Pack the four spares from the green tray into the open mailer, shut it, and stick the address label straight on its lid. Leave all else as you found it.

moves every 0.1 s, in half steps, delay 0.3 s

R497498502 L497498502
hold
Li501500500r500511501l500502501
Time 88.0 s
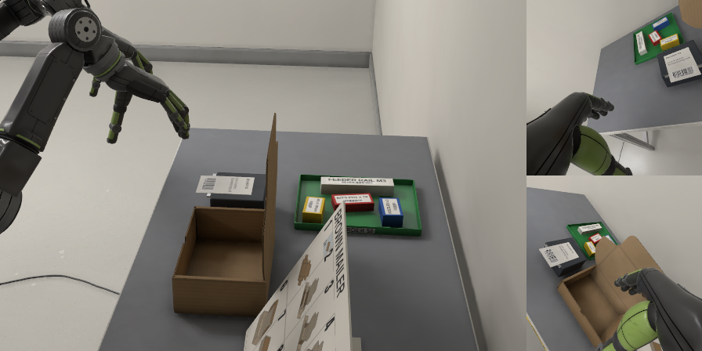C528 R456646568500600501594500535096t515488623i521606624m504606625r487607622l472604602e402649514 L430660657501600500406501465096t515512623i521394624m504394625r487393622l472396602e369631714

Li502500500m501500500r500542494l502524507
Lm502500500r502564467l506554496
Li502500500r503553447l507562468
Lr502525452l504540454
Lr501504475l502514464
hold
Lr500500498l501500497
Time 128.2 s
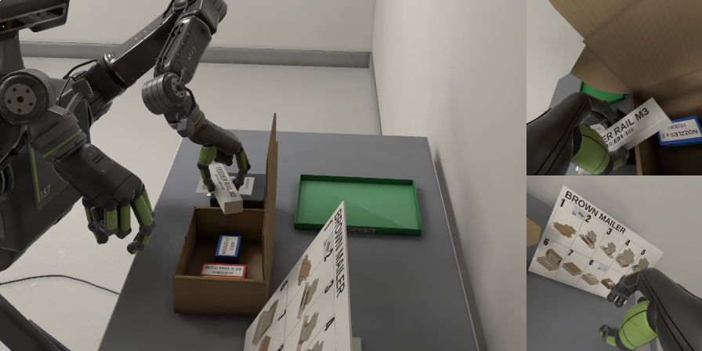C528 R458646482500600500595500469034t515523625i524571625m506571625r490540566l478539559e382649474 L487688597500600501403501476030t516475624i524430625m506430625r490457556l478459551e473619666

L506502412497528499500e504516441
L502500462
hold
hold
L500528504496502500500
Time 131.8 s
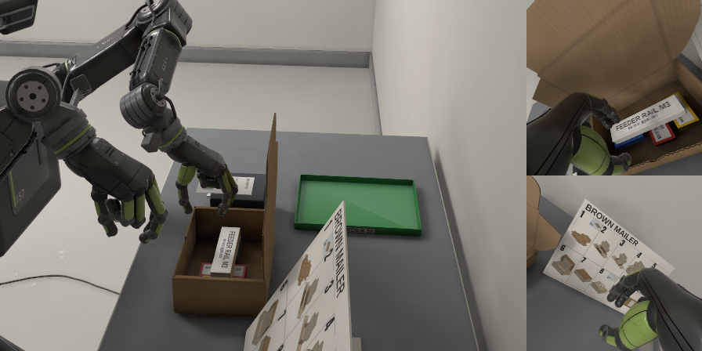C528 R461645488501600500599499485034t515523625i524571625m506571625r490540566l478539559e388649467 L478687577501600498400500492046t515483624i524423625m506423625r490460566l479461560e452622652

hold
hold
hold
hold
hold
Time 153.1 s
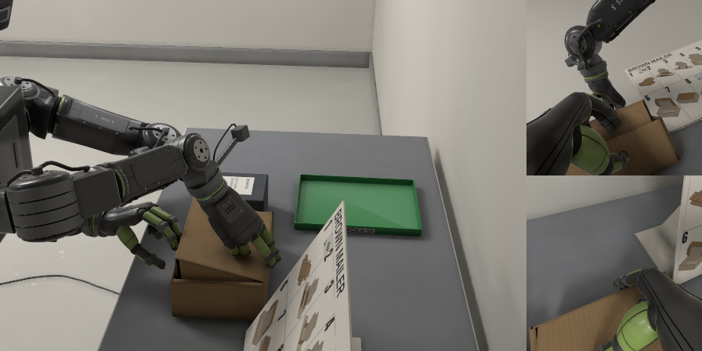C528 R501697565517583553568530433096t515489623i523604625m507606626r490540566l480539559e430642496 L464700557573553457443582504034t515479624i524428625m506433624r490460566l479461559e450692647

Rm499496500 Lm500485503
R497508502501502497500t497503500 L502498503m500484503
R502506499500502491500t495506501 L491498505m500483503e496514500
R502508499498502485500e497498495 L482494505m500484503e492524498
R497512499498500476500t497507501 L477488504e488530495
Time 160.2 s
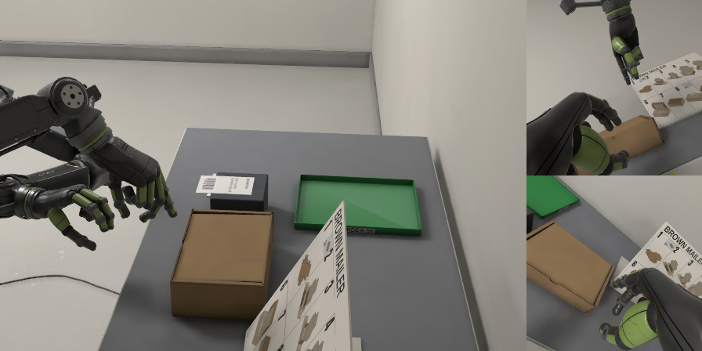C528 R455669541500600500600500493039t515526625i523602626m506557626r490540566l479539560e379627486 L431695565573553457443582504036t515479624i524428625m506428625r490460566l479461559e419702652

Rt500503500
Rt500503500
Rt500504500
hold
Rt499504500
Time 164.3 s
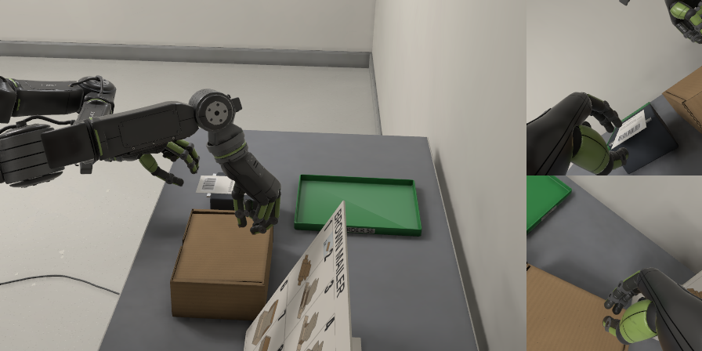C528 R501684557480598504596520480009t515535624i523558626m506558625r490540566l478539560e415641533 L466695625574567494433574505030t515476624i524431625m506430626r490460566l478461560e404686706

hold
R496498497
hold
L503502496
L512510493
L525516491503498501500t500496500i500505500m500506500
L533512493
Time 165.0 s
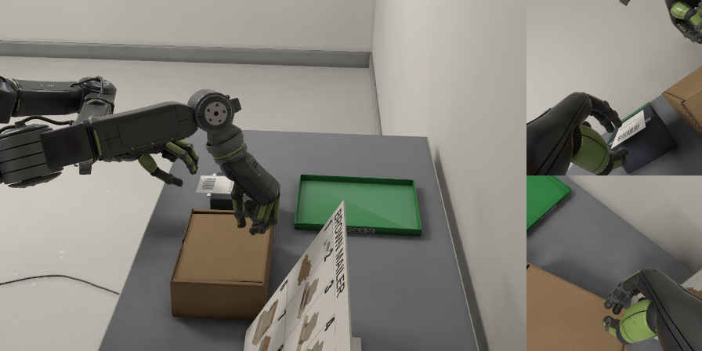C528 R500684556480598504596520480009t515535624i523558626m506558625r490540566l478539560e415641533 L466695625574567494433574505030t515476624i524431625m506430626r490460566l478461560e404687706

L534506495500500500500t500496500i500505500
L528500496t500496500i500505500m500506499
L517498497i500505500m500506500
L508496498t500497500i500505500
Lt500496500i500505500m500505500
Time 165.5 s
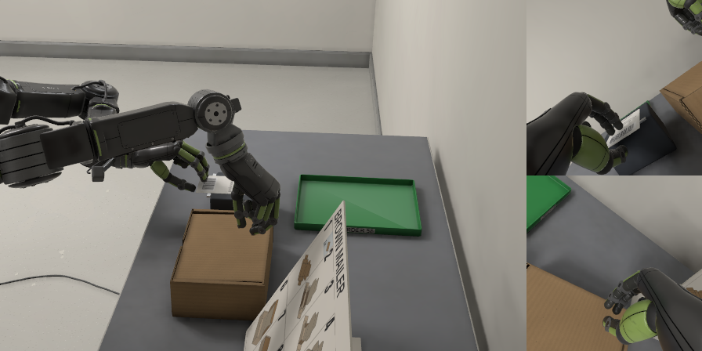C528 R500684556480598504596520480009t515535624i523558626m506558625r490540566l478539560e415641533 L472698624574567496433574505022t515473624i524435625m506436626r490460566l478461560e406688703

Lt500496500i500505500m500506500
Lt500496500i500505500
Lt500496500i500505500m500505500
Lt500495500i500505500m500501499
L498492501t500495500i500502500
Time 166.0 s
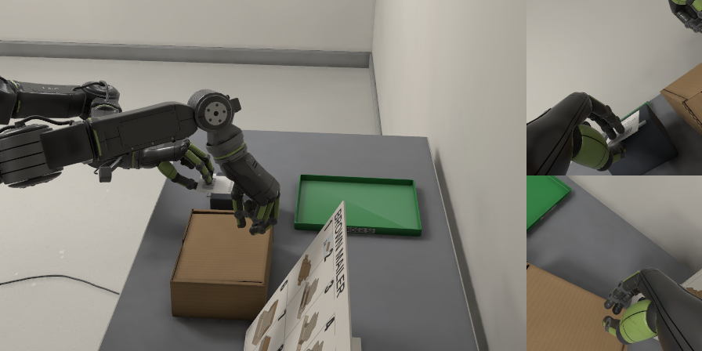C528 R500684556480598504596520480009t515535624i523558626m506558625r490540566l478539560e415641533 L475698623574567495433574505009t515467624i524443626m506444625r490460566l478461560e406688703

L497470499t500496499i499503499m500504498r500500499e507478501
L497448499t500492497i498505497m500506498r500500498l501499498
L495434498t500493497r500500497
L493428499t501491497i499505498m499506498r500500497l501500497
L495416498t501491497r500500497l500500497
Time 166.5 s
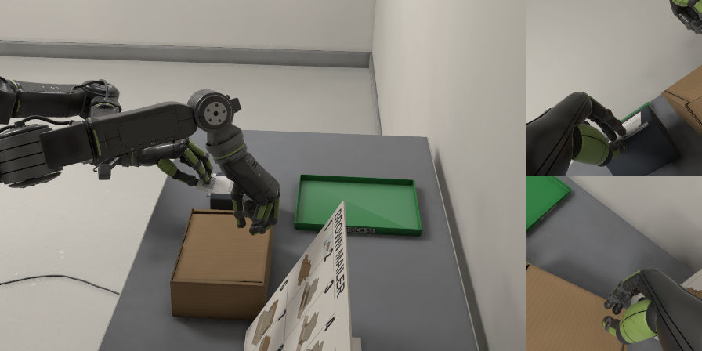C528 R500684556480598504596520480009t515535624i523558626m506558625r490540566l478539560e415641533 L475696623574567495433574505001t516463625i524447626m506447625r490460566l478461560e407686703

L494416490t501490497i499506499r500500497e518458488
L492432465501500497500t501489496m500505497r500500497l500500498e531464469
L493456438t502488496i498506498m500506497r500500497l501499498e545480436
L494482403500500496500l501499498e556496407
L495496379499500494500r500499497l501499498e557504381
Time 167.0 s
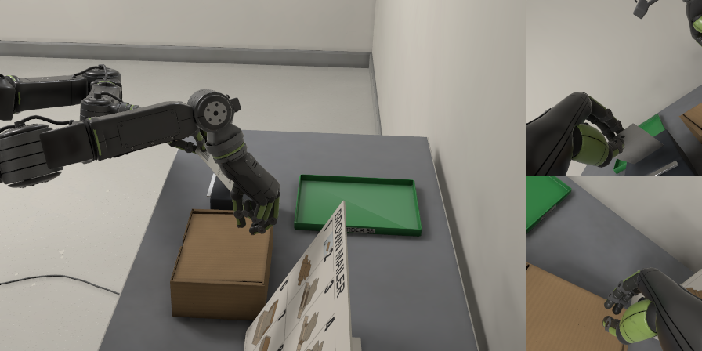C528 R500683556480598504596520480009t515535624i523558626m506558625r490540566l478539560e415640533 L474676623574567495433574505000t515461624i524450625m506450625r490460562l479461556e410677702

L502506373501498493500e550506372
L513504376501498493500l500500498e537502377
L527504380500500491500e523502382
L537506386498500492500r499499499l499499499e513502392
L542512394499500494500e504504397
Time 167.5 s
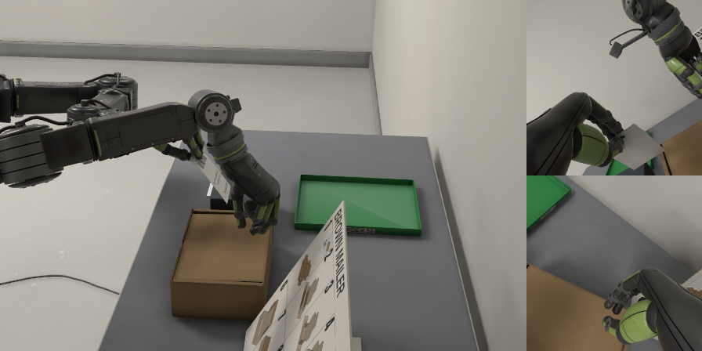C528 R501684556480598504596520480009t515535624i523558626m506558625r490540566l478539560e415641533 L474672597577564495436577504000t515461624i523450625m506450625r490459558l479459553e424675676

L537520411499500494500e498506414
L521542447t501488496r500499499l500499499
L501556481
L480556502
R497496504 L471540505
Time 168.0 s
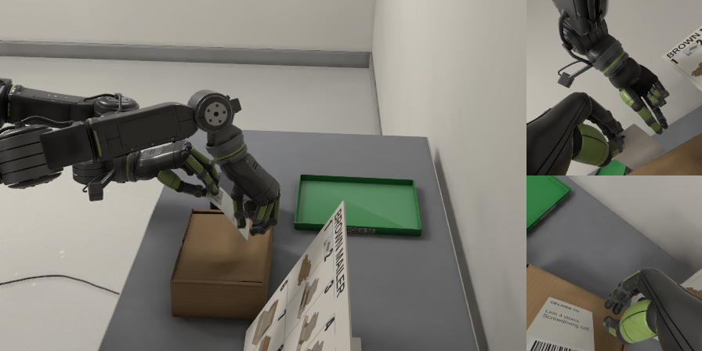C528 R500684556480598504596520480009t515535624i523558626m506558625r490540566l478539560e415641532 L484675568580559496441580504000t515461624i523450625m506450625r490458557l478458552e427675648

L480520504
hold
hold
hold
hold
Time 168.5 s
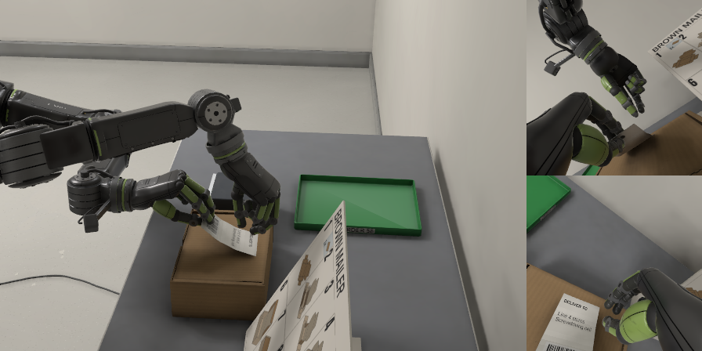C528 R500683556480598504596520480009t515535624i523558626m506558625r490540566l478539560e415641533 L481686565581559495441581503000t515461624i523450625m506450625r490458556l478458551e426683646

hold
L497498504
L498498505
hold
hold
R494508517500500496500 L497500502500504500500
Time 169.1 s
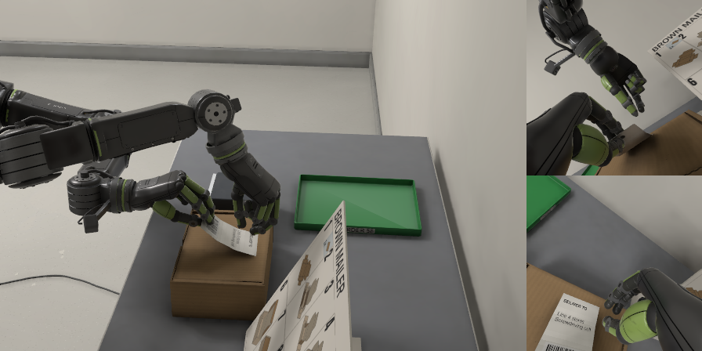C528 R501684556480598504596520480009t515535624i523558626m506558625r490540566l478539560e415641533 L481686565581559496441581504000t515461624i523450625m506450625r490458556l478458551e426683646

R490520535497500490500 L492504502500506500500
R489524543498500488500 L490508503
R489522543498500488500 L492512502m499507497r500499500
R488522541499498489500 L492518502e499504503
R489526538499498489500 L492520502
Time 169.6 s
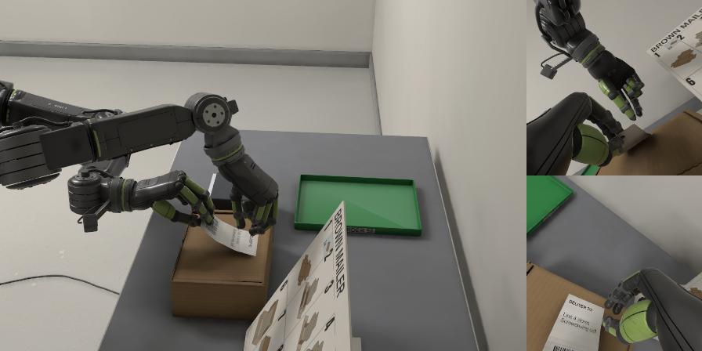C528 R500686559483599503596517480009t515535624i523558626m506558625r490540566l478539560e414640531 L480687566581559494441581505000t515461624i523450625m506450625r490458556l478458551e426683648

R493530524499500489500 L492516502
R494532510497500490500 L494514501
R496528500499500494500
R497520499 Lt501491497i499504498m500505497
R498512501 L498498501t500497499i500501499m500502499
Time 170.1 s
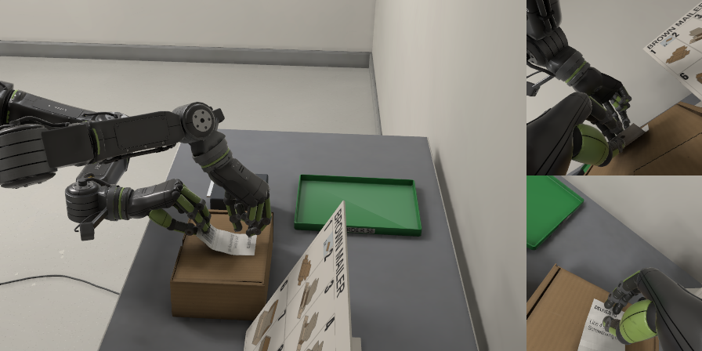C528 R498693569494600501598507480009t515535624i523558626m506558625r490540566l478539560e414639529 L479692566581559493441581505000t515461624i523450625m506451625r490457556l478458551e425685648

R498510501498500501500 Lt500501500i500499500m500499500
Lt500503500i500497500m500497500
Rm500502501 Lt500505500i500495500m500495500
R496510500i501503501 Lt500509500i500490500m500488500r500502503l501502503
Lt500509500m500490500r500501503l501503505
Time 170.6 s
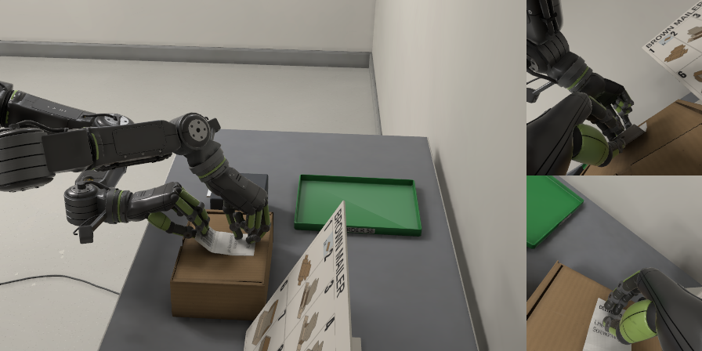C528 R498697569498600501598503480007t515535624i523557625m506557625r490540566l478539560e414640528 L478693566581559493441581505000t515462624i523449625m506450625r490457556l478458551e425686648

Lt500508500r500502507l501503505
Ri501504501m501502501 Li501498500r500500504l500501505
Lr500501503
Rm501503501 Lr500500502l500500503
Ri501505501 Lt499500501r500500502
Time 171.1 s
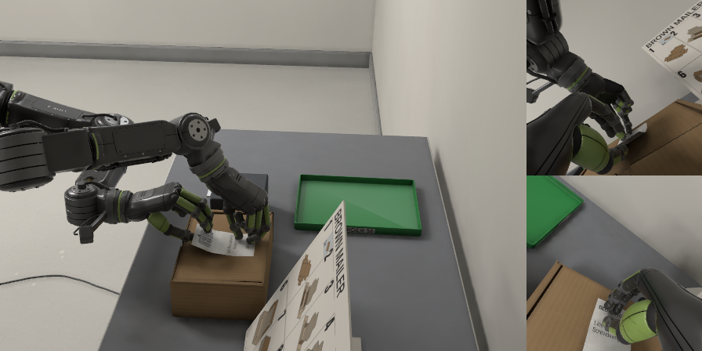C528 R499697569498600501598502480007t515535624i523557625m506558625r490540566l478539560e414640528 L478693566581559493441581505018t515472624i523439625m506439625r490458560l478461555e425686648

Ri501505502 Lr500500502
Lt499499501r500500502l501500501
Ri501505502m500503502 Lt499498500
L497498502t499501500i500497501m500497501r500501501
R498508501 L492496502m500497500
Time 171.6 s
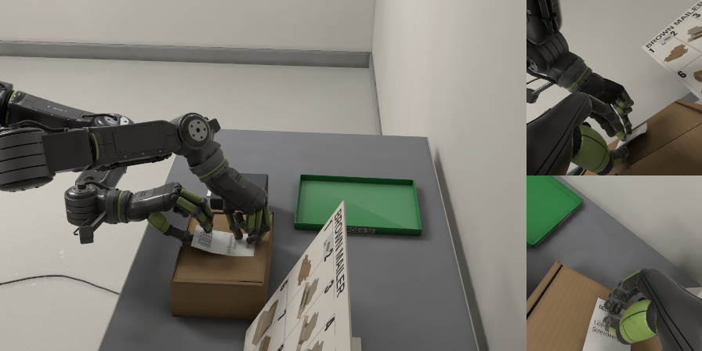C528 R498697569498600501598502480008t515535624i524557625m507558625r490540566l478539560e414640528 L478693566581559493441581505021t515474625i524439625m506438625r490459564l478461559e425686648

Ri501506502 L483494503t499505499i500495500m500496500
R497506502m499503501 L471492502
L457490501t500505499
Ri502507502 L446488502t501499500
R498500501i502507502m500501501 L451486523t501506500i500489500m500489500e503496517
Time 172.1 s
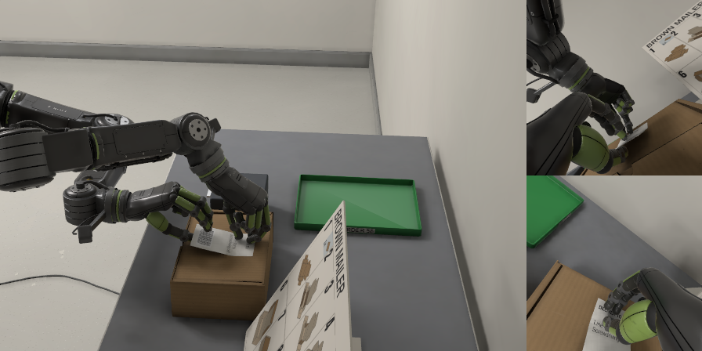C528 R499697569497600501598503480007t515535624i523556625m506558625r490540566l478539560e414640528 L477693566581559494441581505023t514474625i524436626m506435625r490460566l479461560e425686648

R500488500 L466484558e504490553
R491482484m501499500 L480482584e502490577
R473482456501500502500i500500499 L483480592500498500500e497490582
R465492446i499495498m500498499 L482478590e492492580
R478502464500500500500 L480478587500498500500e488490585
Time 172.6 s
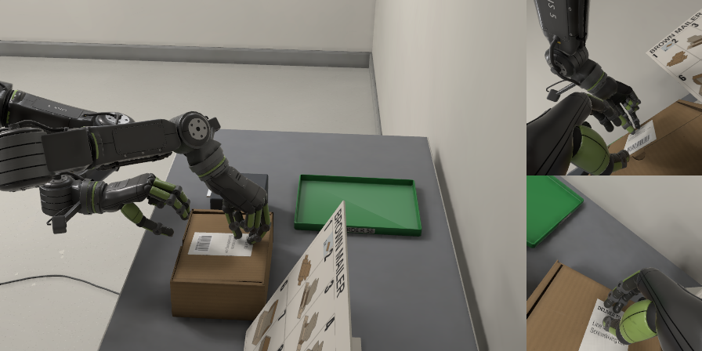C528 R498696569497600501598503480012t515535624i525562627m506561626r490540566l478539560e413639528 L466690572581559493441581505040t515481624i524426625m506426625r490460566l479461560e425686653

R490512487 L482480590e481490586
R497516499i499498500 L484482591500498500500e476488584
R498514501498500492500 L487486571e478490567
R495506503496500480500 L492490534500498500500
R494498501496500481500
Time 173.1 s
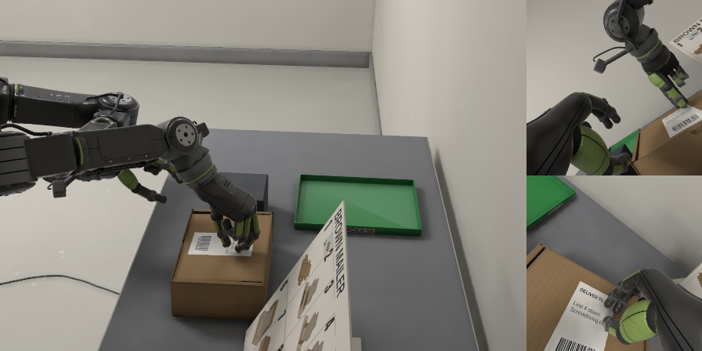C528 R493696560496600501598504480009t515535624i524559625m506559626r490540566l478539560e410637518 L461685595581559494441581504045t515483624i524423625m506423625r490460566l479461560e422683675

R497484499500500500500
R485478518503514514500
R453484560506540515500
R445494570503544510500r500500501
R462504546500524504500e510500534
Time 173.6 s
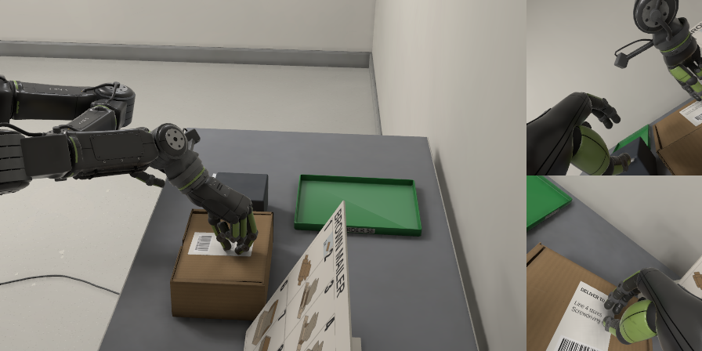C528 R493696560505600499598495480008t515535624i523558626m506558625r490540566l478539560e408635516 L460683605581559495441581504045t515483624i524423625m506423625r490460566l479461560e420682684

R484512516e508514507
R496518500500502500500e507514501
R496512497496500493500
R494504501492500482500
R494496501491500484500
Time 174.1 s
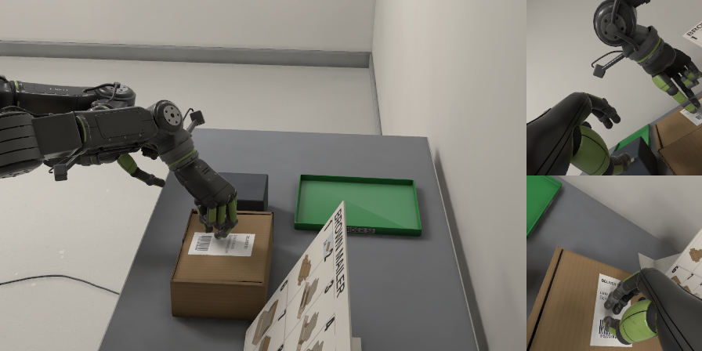C528 R484696571497600502590503457008t515535624i523558626m506558625r490540566l478539560e410633526 L459683605581559495441581504045t515483624i524423625m506423625r490460566l479461560e420682684

R497482499500500500500i500501500
R490478487505484513500
R472484463506460515500
R465496458504456511500
R475504472502476503500
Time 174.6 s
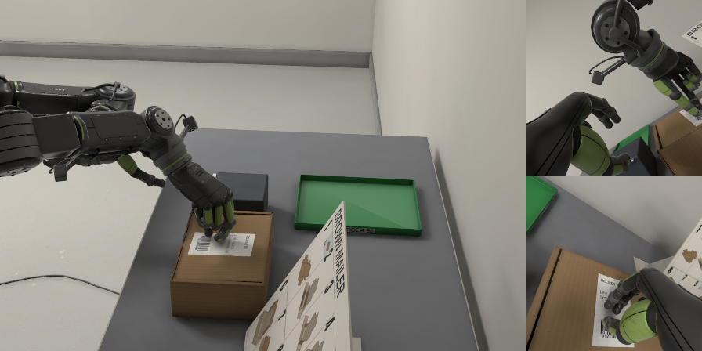C528 R484696571504600498590495457008t515535624i523558625m506558625r490540566l478539560e410632526 L460683605581559495441581504045t515483624i524423625m506423625r490460566l479461560e420682684

R489512492500492500500
R496516500
R498514501
hold
hold
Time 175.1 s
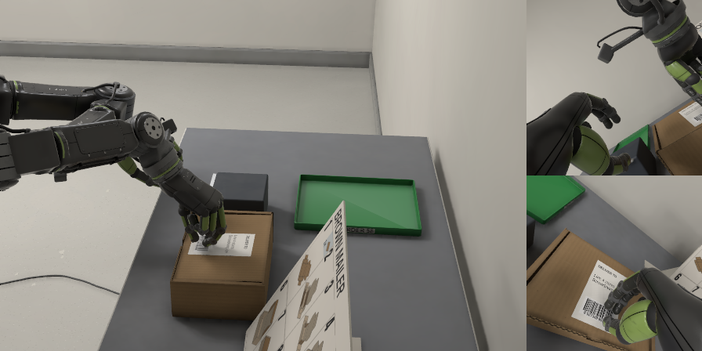C528 R479696564497600501598503480008t515535624i523558625m506558625r490540566l478539560e405633512 L459683605581559495441581504045t515483624i524423625m506423625r490460566l479461560e420682684

hold
hold
Ri501501501 L499500498
hold
Ri501502501
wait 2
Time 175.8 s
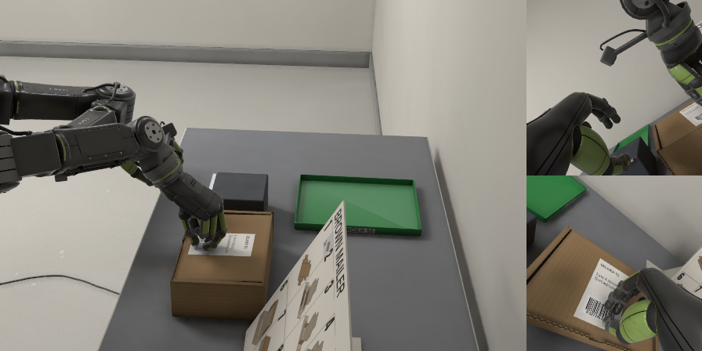C528 R479697564497600500598503480008t515535624i523557625m506558625r490540566l478539560e405634512 L460683605581559495441581504045t515483624i524423625m506423625r490460566l479461560e420682684

R497478499 L499486510t500512500i500488500m500488500
R496452493t500494500i501509500m500506500 L499476519t500518500i500483500m500482500
R494434473499496498500t500482500i500518499m500518500 L499470523
R491434450501492497500t500471500i500524500m500529500 L497472524t500509500m500492500
R488434429501488497500t500470500i499528500m500525500 L498472522
R486434421501488497500t500479500i499520500m500520500 L500472521
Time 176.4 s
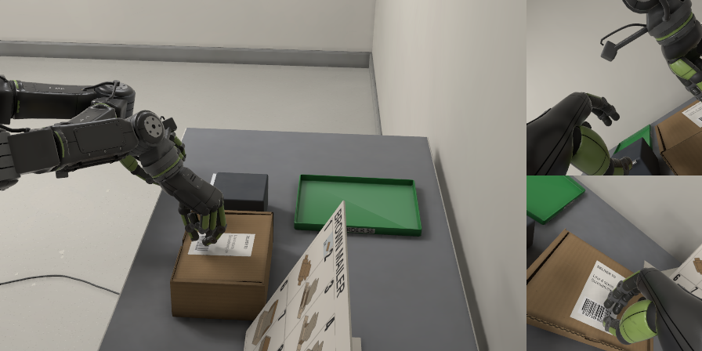C528 R479695564497600500598503480009t515535624i524559626m506558625r490540566l478539560e404632511 L460682606581559495441581504056t515488624i524417625m506418625r490460566l479461560e419681686

R486432416499488498500e452492447 L501470522e490478524
R487436423499488498500e457494455 L499474523
R490458453499492498500 L499484514
R496484484 L498492505
hold
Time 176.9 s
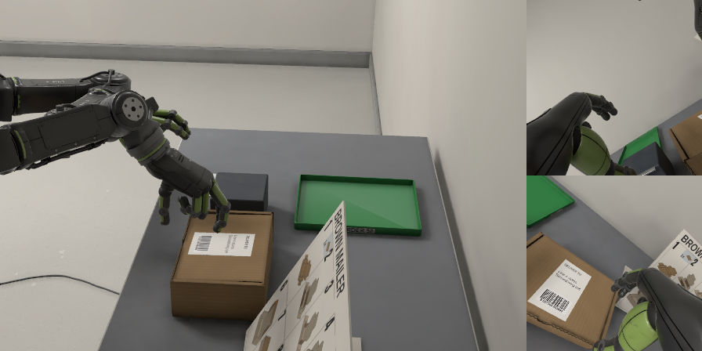C528 R476677548499600500599501489076t515501624i524592626m506591626r490540566l478539560e393629497 L460675612581559495441581504080t515501624i524406625m506406625r490460566l479461560e417677692

R499500503500500500500
hold
hold
R498496501
hold
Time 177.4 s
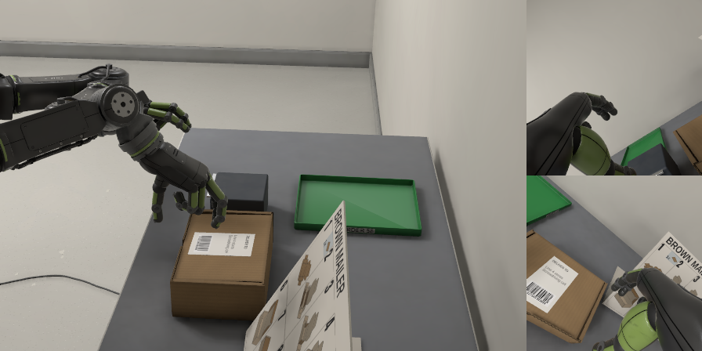C528 R475671539500600500600500494080t515499624i523594625m506594626r490540566l478539560e390629494 L460672615581559495441581504080t515501624i524406625m506406625r490460566l479461560e416675694

hold
hold
hold
hold
hold
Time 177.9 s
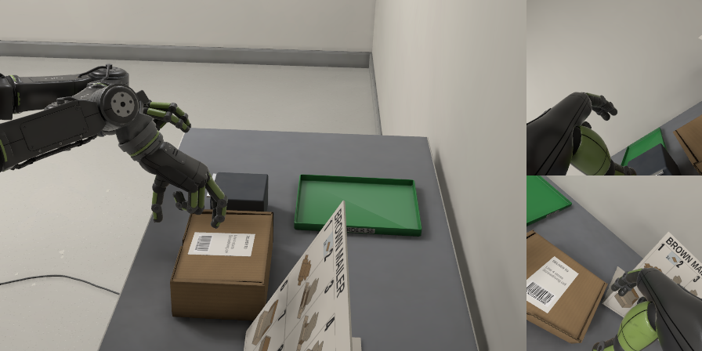C528 R475670539500600500600500494080t515499624i523594625m506594626r490540566l478539560e390629494 L460672614581559495441581504080t515501624i524406625m506406625r490460566l479461560e416675694

hold
hold
hold
hold
hold
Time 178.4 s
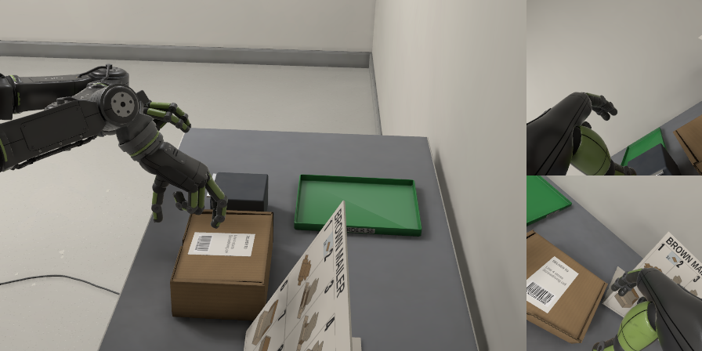C528 R475670539500600500600500494080t515499624i523594625m506594626r490540566l478539560e390629494 L460672614581559495441581504080t515501624i524406625m506406625r490460566l479461560e416675694

done
